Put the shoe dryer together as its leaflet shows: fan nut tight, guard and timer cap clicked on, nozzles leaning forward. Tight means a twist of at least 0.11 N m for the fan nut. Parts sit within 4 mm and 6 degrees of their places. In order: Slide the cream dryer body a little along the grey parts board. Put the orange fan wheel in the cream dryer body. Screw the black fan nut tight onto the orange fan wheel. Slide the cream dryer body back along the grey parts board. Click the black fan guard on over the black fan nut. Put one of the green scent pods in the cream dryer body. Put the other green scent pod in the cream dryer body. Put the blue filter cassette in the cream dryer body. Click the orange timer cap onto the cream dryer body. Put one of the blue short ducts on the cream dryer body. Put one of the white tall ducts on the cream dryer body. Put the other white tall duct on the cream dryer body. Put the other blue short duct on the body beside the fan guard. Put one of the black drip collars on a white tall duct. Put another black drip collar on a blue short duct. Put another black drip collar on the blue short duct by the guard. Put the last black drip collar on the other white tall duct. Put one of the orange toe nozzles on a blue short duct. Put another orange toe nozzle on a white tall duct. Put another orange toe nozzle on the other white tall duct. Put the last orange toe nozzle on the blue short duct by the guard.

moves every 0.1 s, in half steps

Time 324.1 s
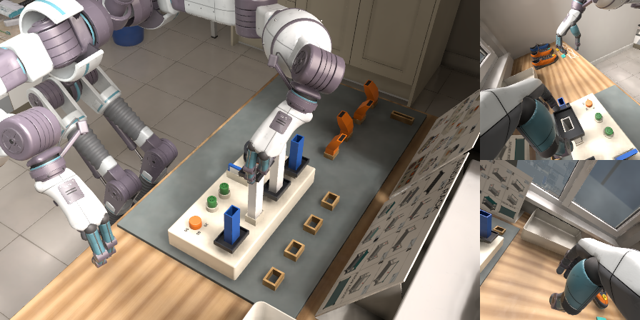C543 R431710415501600500566499425044t522526653i530590655m506591655e312692473 L516703464490597520555488583044t522486653i522398655m509444579e514671579

L513514502499500529500
L509518500499500529500
L506522501500500522500
L500524500501500512500
L496528498
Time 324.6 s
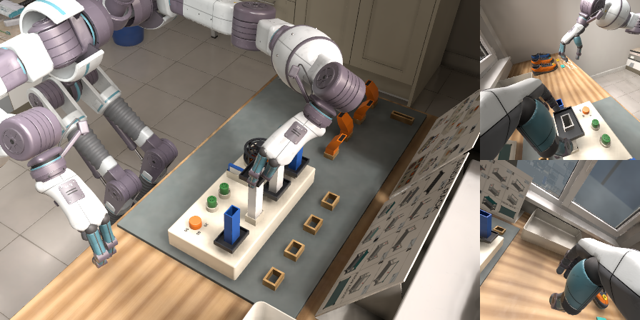C543 R431710415501600500566499425044t522526653i530590655m506591655e312692473 L517708464471593520556500583044t522486653i522398655m509444579e512679575

L496534500
L496544500e515522510
L500548500e513522509
L501556498e511530510
L500562500e513536506
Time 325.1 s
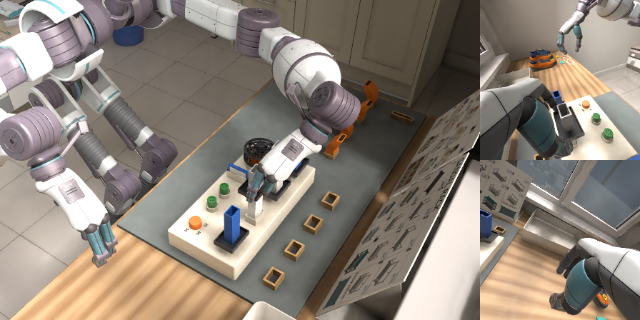C543 R431710415501600500567499425044t522526653i530590655m506591655e311692473 L516721464471593520556500583044t522486653i522398655m509444579e515685577

L500566500e512536508
L500568500e510538507
L500564500e508536506
L500560500e506534505
L500544500e503524504
